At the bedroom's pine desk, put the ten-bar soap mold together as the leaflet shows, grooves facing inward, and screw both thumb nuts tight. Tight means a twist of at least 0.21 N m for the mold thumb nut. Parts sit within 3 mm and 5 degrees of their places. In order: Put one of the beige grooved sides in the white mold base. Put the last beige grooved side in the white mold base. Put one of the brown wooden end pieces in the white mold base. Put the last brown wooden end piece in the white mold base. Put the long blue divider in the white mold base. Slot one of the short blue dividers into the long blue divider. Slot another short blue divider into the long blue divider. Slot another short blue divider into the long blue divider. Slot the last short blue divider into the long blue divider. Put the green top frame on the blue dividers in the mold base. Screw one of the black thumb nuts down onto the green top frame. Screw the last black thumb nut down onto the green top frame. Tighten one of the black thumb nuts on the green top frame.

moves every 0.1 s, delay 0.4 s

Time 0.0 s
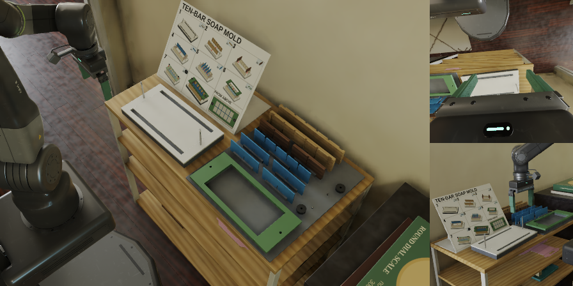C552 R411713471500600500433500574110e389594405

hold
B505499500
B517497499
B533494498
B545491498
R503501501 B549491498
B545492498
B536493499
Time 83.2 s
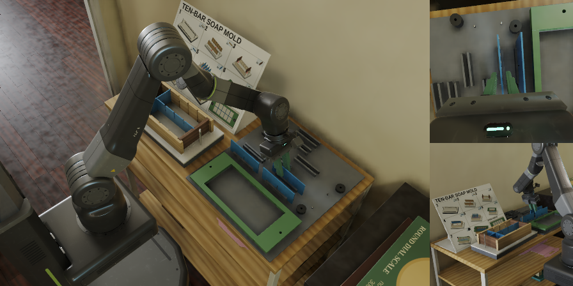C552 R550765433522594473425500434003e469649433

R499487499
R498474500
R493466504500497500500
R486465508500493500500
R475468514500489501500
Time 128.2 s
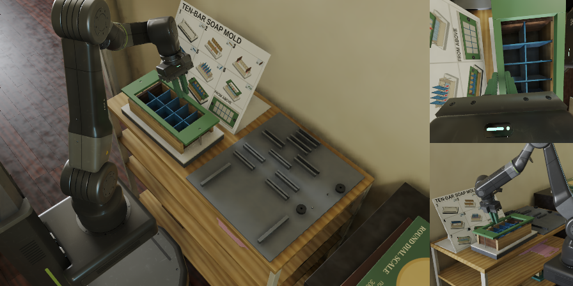C552 R470749500521595478428500430016e424637448

hold
R499500499
R500500498499501500500
R500501498
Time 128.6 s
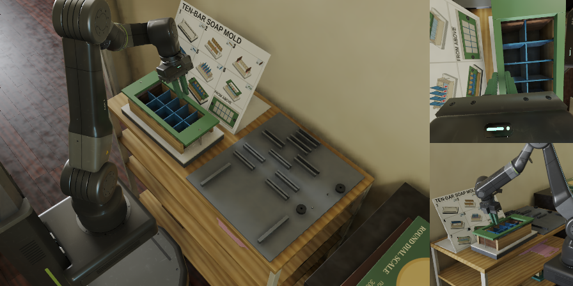C552 R470750500521595478428500430016e424638448

R500502499
R499502499500500501500
R499502499
R500502499
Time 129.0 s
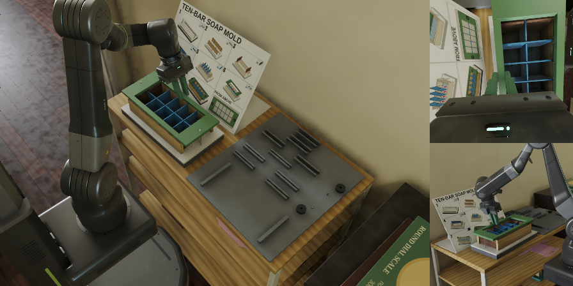C552 R470750500521595478428500430016e424638449

R500502499500500500500
R500501499
hold
hold
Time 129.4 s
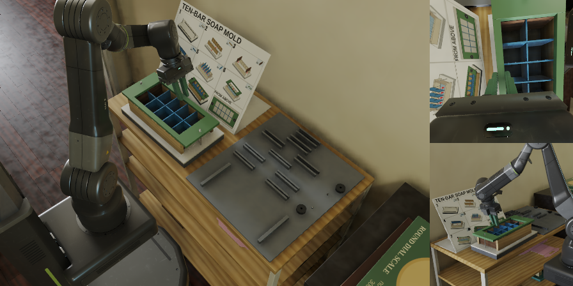C552 R470752500521595478428499430016e424638450

R500499499
R500499499500500500514
hold
hold
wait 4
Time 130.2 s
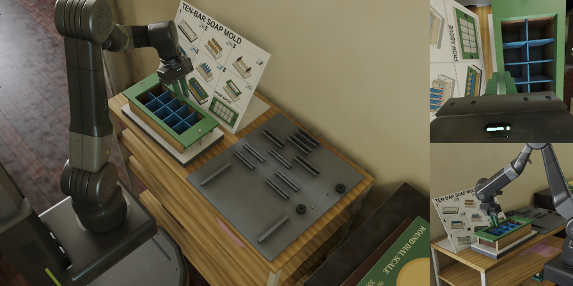C552 R470752500521595478428500430024e424638450

hold
R500490499
R502482497
R508482490501498500500
R516487483501497499500
R524490474501496499500
R531492467502496499510
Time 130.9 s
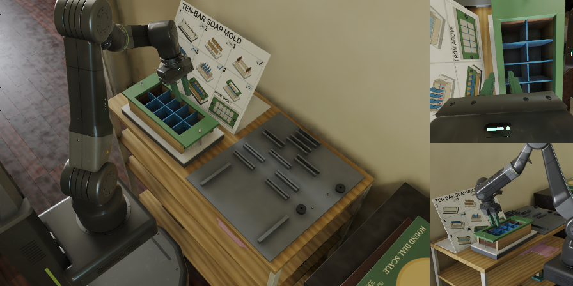C552 R471749500521595478428500430030e424637447

R535494462502495498500
R537496461502494498500
R538498461502494498500
R537498460502494498500
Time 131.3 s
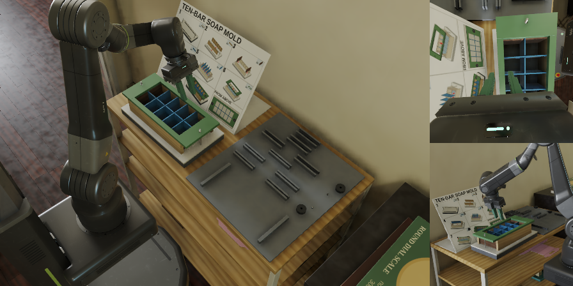C552 R479744491522596481432501427030e425634438

R537498461502494498500
R537499461502495498500
R537500461502495498500
R537500461502494499500
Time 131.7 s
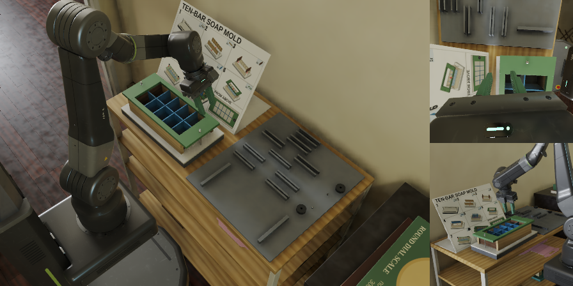C552 R495743474526596486438505421040e427632429

R537501461502494500500
R537502461501495500500
R537504461501495501500
R537505461501494502500
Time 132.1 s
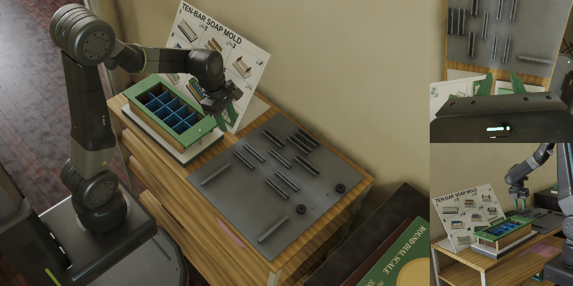C552 R512743457528596492445509417040e432632424

R536507461501494503500
R535508462501495505500
R534510462500495507500
R533512462499495508500
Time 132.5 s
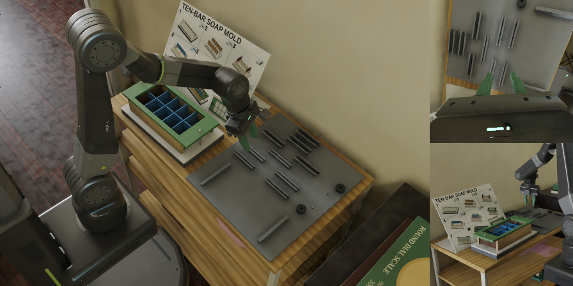C552 R528744440527596497453511413040e442634422

R532515462499495509500
R531517463499495509500
R528519467500496508500
R524519472500496507500
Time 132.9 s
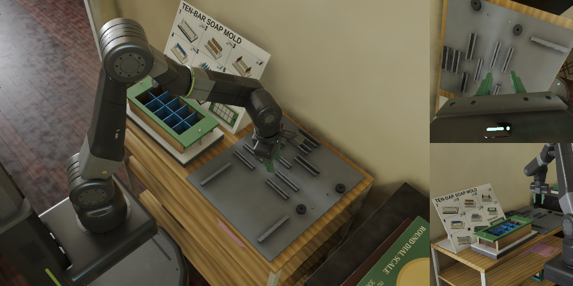C552 R544748423518598500459508409040e459640419

R515519481499497505500
R507517489499499503500
R503509496
hold
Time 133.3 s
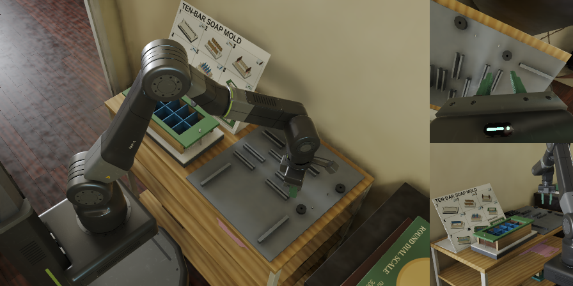C552 R557756408504600501465502406040e477651414

hold
hold
hold
hold
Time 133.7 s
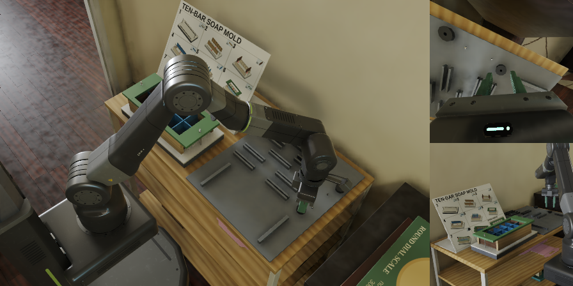C552 R561762403500600500467500406040e482655413

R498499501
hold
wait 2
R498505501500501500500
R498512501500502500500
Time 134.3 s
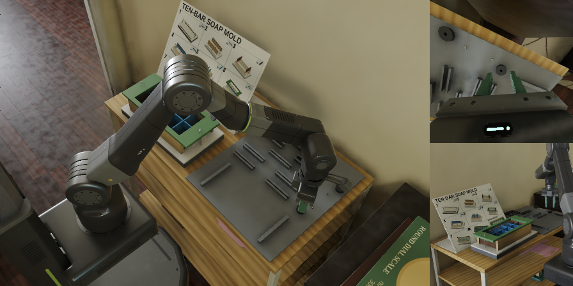C552 R561762404500600500467500406040e482655413

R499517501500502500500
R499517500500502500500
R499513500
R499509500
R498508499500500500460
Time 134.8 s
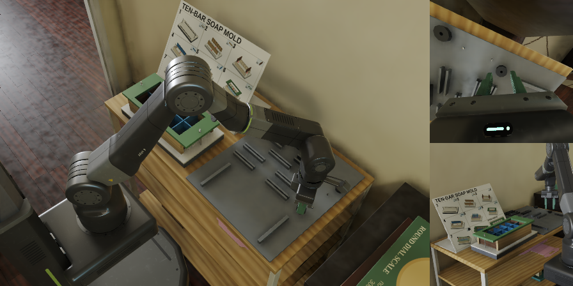C552 R560767404500600500465500406040e484657414

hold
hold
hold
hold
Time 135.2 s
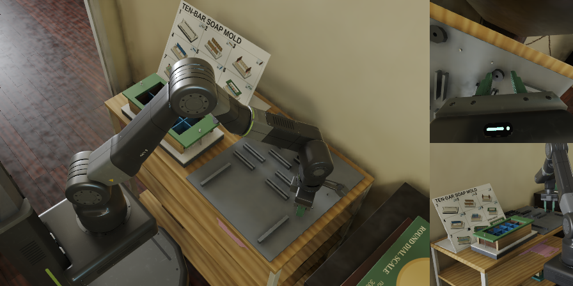C552 R561771405501600501464502407041e486658414

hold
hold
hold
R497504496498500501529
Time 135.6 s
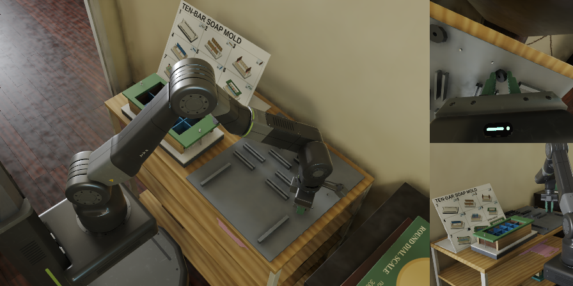C552 R561771405501600502464502407024e485658414

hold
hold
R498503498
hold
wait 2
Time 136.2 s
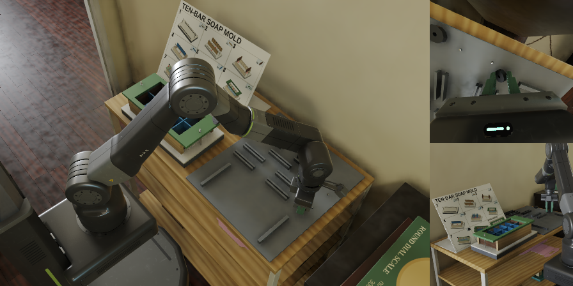C552 R560771404500600501464501407042e486658414

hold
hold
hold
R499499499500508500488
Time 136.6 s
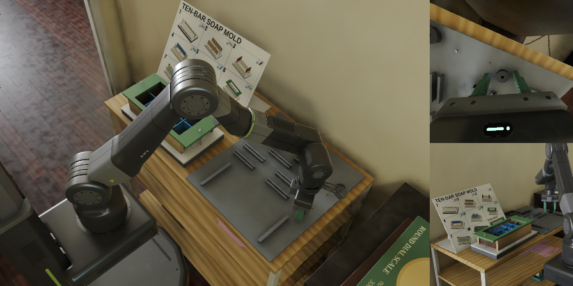C552 R560772404500600500464500407052e486658414

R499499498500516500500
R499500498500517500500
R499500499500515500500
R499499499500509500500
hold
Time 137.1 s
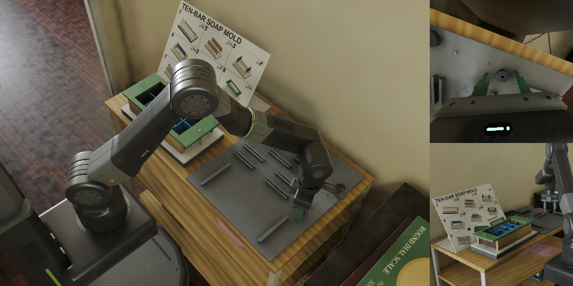C552 R560772404500600500453500412052e486658414

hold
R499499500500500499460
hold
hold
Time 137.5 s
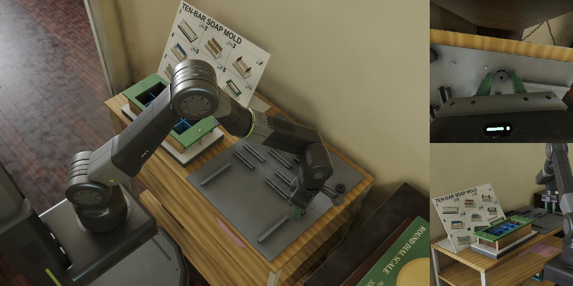C552 R560772403500600500441500419040e486659414

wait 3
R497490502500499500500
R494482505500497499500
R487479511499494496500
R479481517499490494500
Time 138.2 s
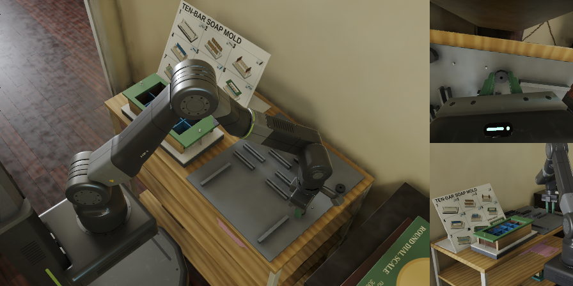C552 R560772403500600500441500419029e486658413

R472482522499487493500
R469483525499485492500
R467485527500484492500
R466486528500483492500
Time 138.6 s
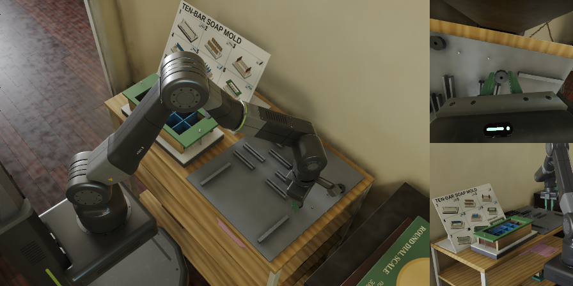C552 R557765407504600500447502415029e481654415

R466487528499483493500
R464486529499483494500
R463486530499483496500
R462486530499482498500
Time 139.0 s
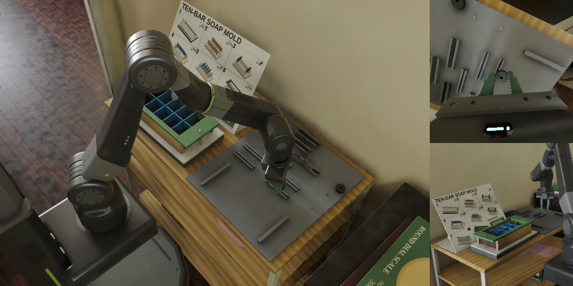C552 R541758419518598501472506404029e460641419

R461487530498482500500
R460487530498482502500
R461487530498482504500
R462487529497482506500
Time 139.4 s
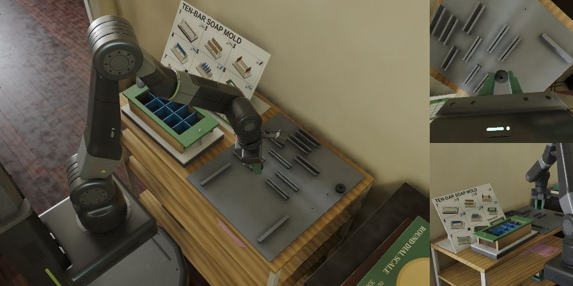C552 R527753431524597504495506400029e446635420

R462488528496483507500
R462489527496484508500
R464490526496484508500
R466492524496485508500
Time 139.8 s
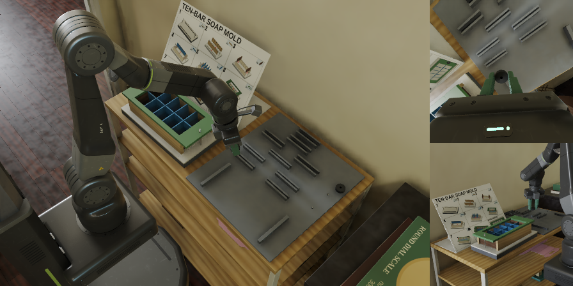C552 R508746445518598506526502403029e429631418

R471496521497487507500
R477500517498490506500
R485506511498494504500
R492509506499497502500
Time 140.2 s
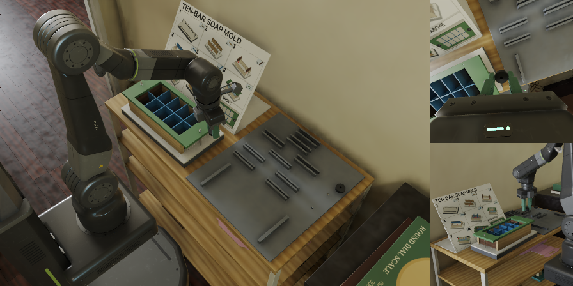C552 R492742457506600503548499412029e423630418

R497507502
hold
hold
hold
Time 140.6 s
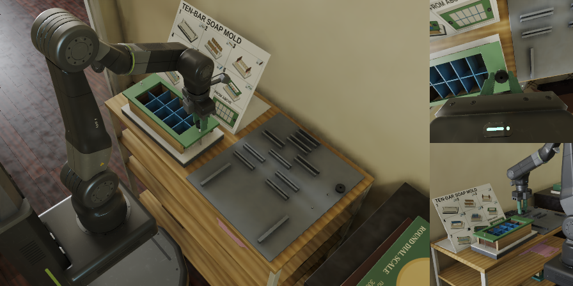C552 R485744462500600500557500418029e423630420

hold
hold
R500500500
R501500500
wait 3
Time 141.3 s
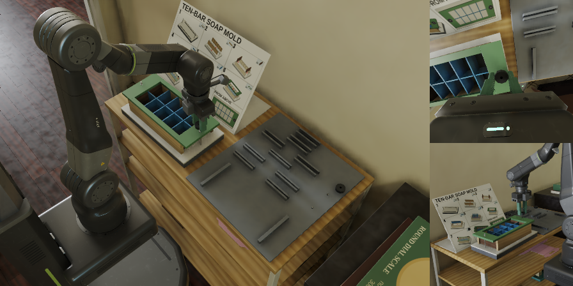C552 R485745462500600500557500418029e424630420

R499502500
R499503500
R499503499
R499503499
R500503499
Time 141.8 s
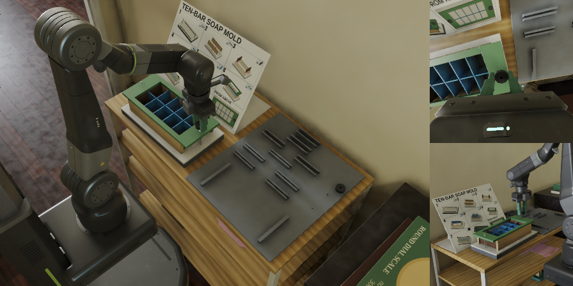C552 R485745462500600500557500418029e424631421

R500502500
R499502500
R499502500
hold
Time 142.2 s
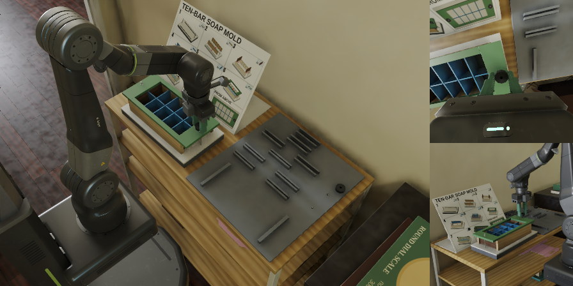C552 R485747462500600500557500418029e425631421

hold
hold
R500501499
R500503500
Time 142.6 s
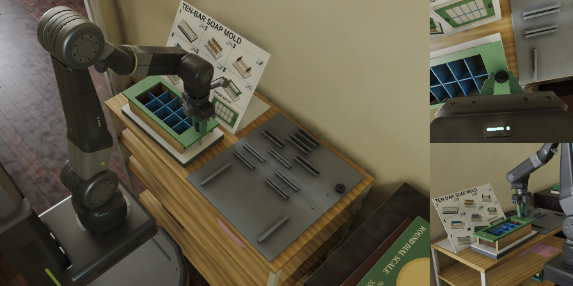C552 R485748462500600500557500418029e425631422

R500503500
R499502500
R499501499
R500501500500503500500
R500501500500521500500
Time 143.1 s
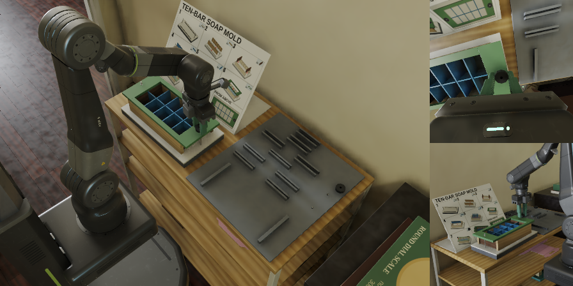C552 R485749462500600500557500418029e426631422

R500501500500541500500
R500501500500550500500
R500501500500552500500
R500501500500552500500
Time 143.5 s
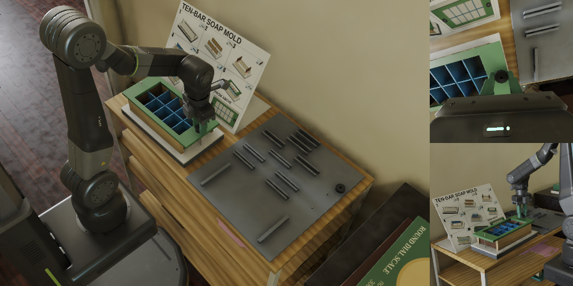C552 R485749462500600500546500411029e426631422

R499501500500552500500
R499501500500552500500
R500501500500552500500
R500501500500552500500
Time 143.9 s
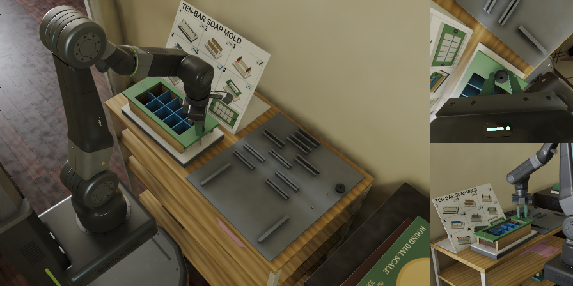C552 R485749462500600500471500404029e426631423

R500501500500552500500
R500501500501552500500
R500500500501552500500
R500500500500552500500
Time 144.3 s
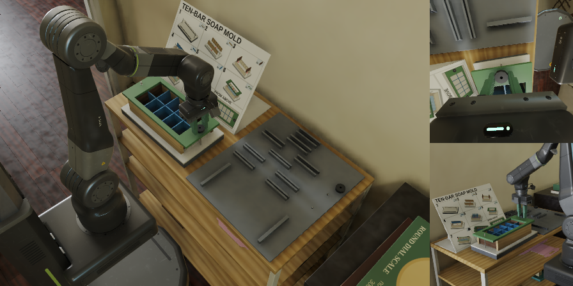C552 R485749462500600500412500452029e426631423

R500500500500552500500
R500500500500552500500
R500500500500551500500
R500500500500551500500
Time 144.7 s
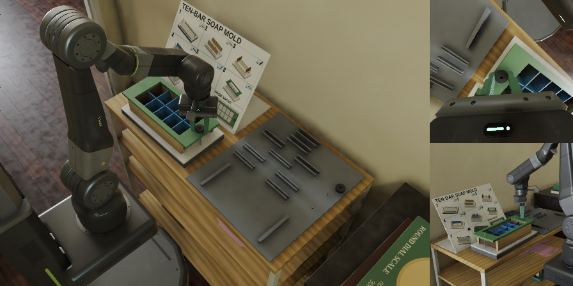C552 R485749462500600500404500529029e426631423

R500500500500552500500
R500500500500552500500
R500500500500551500500
R500500500500551500500
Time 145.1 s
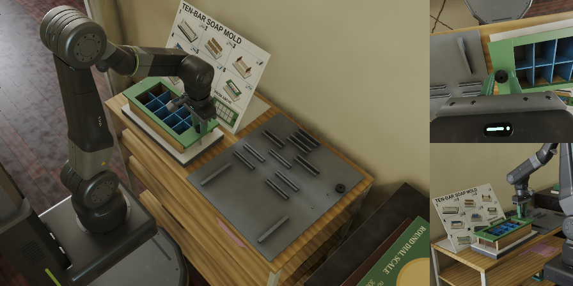C552 R485749462500600500453500588029e426631423

R500500500500551500500
R500500500500552500500
R500500500500552500500
R500500500500551500500
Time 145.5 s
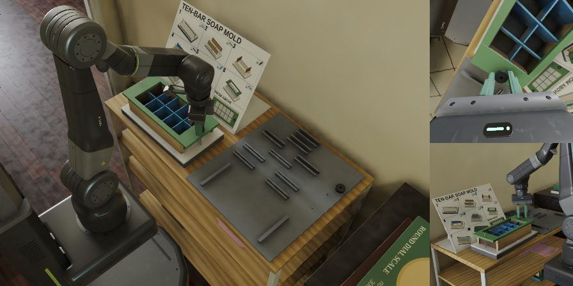C552 R485749462500600500529500596029e426631423

R500500500500551500500
R500500500500552500500
R500500500500552500500
R500500500500551500500
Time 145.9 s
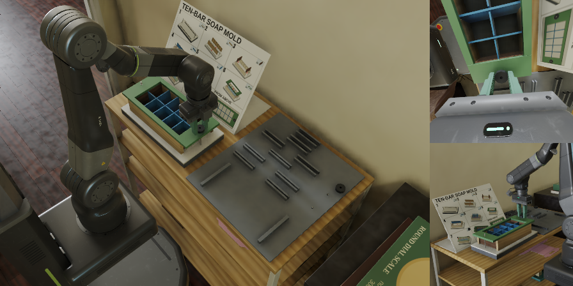C552 R485749462500600500588500547029e426631423

R500500500500547500500
R500500500500530500500
hold
hold
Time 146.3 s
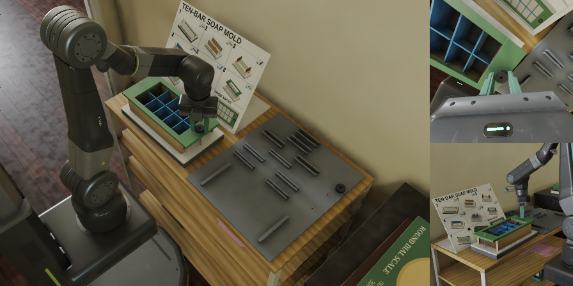C552 R485749462500600500596500471029e426631423

hold
R500500500500500500515
R500500500500500500508
hold
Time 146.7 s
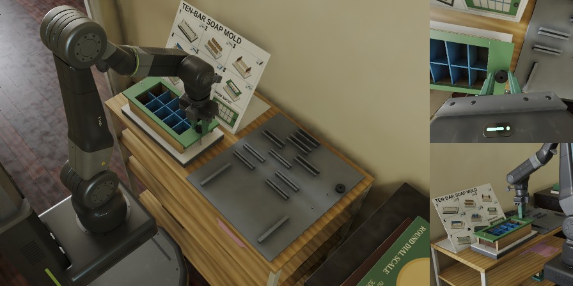C552 R485749462500600500585500447029e426631423

hold
R499500499500488500500
R499500499500466500500
R499499500500451500500
R500499500500447500500
R500500500500446500500
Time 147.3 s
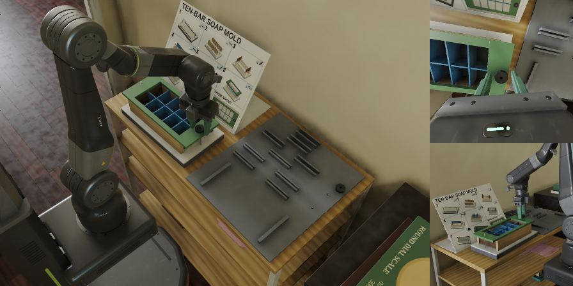C552 R485749462500600500586500449037e426631423

R500500500500446500500
R500500500500446500500
R500499499500446500500
R499499499500447500500
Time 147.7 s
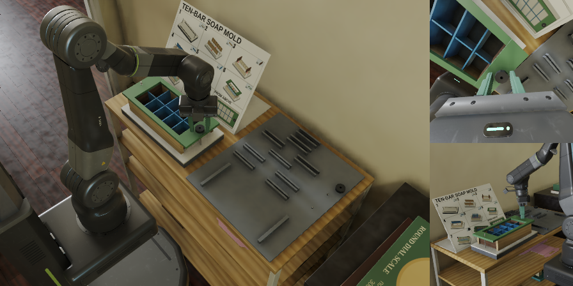C552 R485749462500600500598500519037e426631423

R499500500500447500500
R500500500500446500500
R500500500500446500500
R500500500500446500500
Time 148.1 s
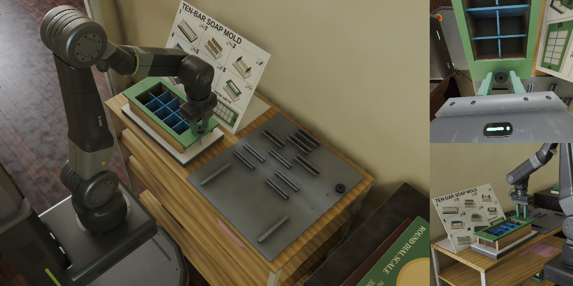C552 R485749462500600500561500579037e426631423

R500500499500446500500
R500499499500446500500
R499499500500447500500
R499500500500447500500
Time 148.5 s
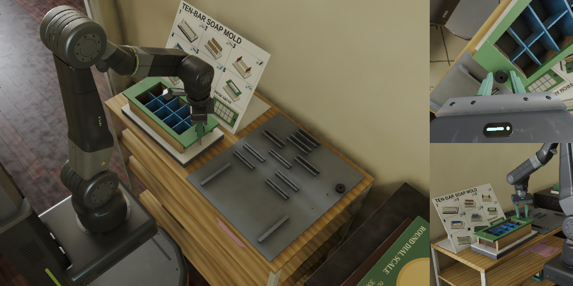C552 R485749462500600500474500597037e426631423

R500500500500446499500
R500500500500446499500
R499499500499446500500
R500499500499446500500
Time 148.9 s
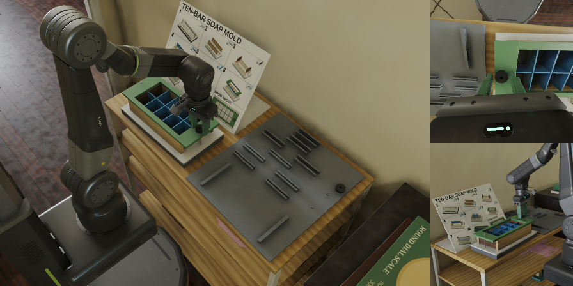C552 R485749462500600500412500547037e426631423

R500500499500446500500
R500500499500447500500
R500500500500447500500
R499500500500446500500
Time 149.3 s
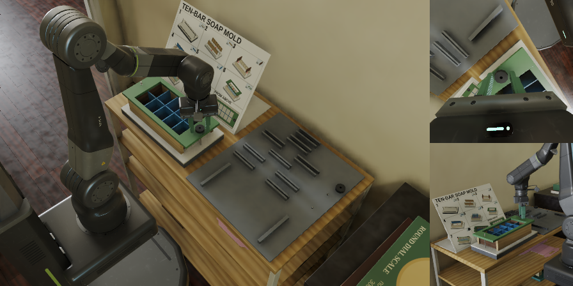C552 R485749462500600500406500467037e426631423

R499500499500446500500
R500499499500458500500
R500499500500480500500
hold
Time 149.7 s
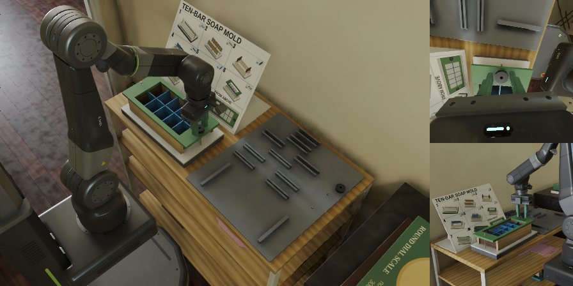C552 R485749462500600500450500413037e426631423

hold
R500500500500501500463
hold
hold
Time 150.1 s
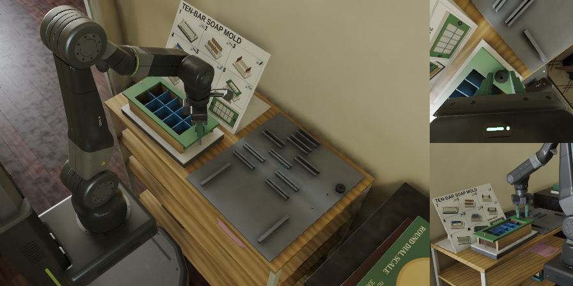C552 R485749462500600500507500400037e426631423

hold
hold
hold
R499499500501512500500
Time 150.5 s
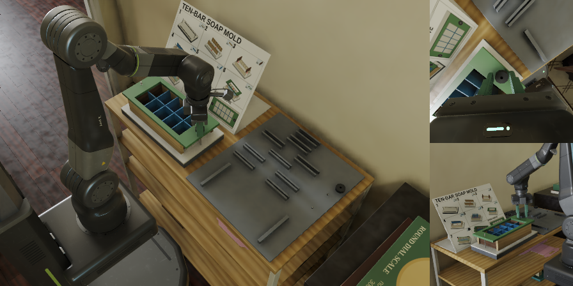C552 R485749462500600500507500400028e426631423

R499499500501534500500
R499500500500549500500
R499500500500553500500
R499500500501554500500
R499500500500554500500
